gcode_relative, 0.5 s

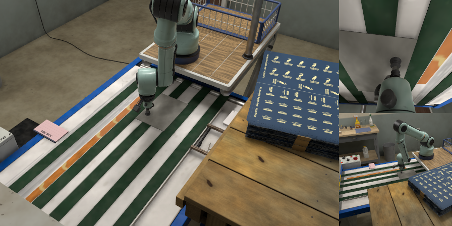R 561 -50 -1, 0 0 -100, 34 -94 0, 40. Camera 1451 589 995, -64 -38 -67, -53 85 2

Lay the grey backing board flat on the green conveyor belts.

G91 G1 X19.0 Y-8.0 Z40.0 A0.0 B-0.4 C-2.5 S40.0
